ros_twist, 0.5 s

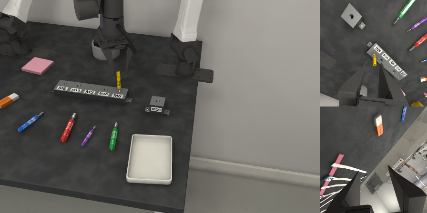R 292 -302 106, 75 3 -66, 43 74 53, 75. L 240 120 106, 2 -2 -100, 55 -84 3, 36. Camera 916 328 585, -74 -9 -66, -16 99 4

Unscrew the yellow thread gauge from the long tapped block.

right_twist: {linear: {x: 0.000, y: 0.000, z: 0.000}, angular: {x: 0.00, y: 0.00, z: 0.00}}
right_gripper: {position: 0.075}
left_twist: {linear: {x: -0.001, y: 0.006, z: -0.038}, angular: {x: 0.05, y: 0.02, z: 0.44}}
left_gripper: {position: 0.029}
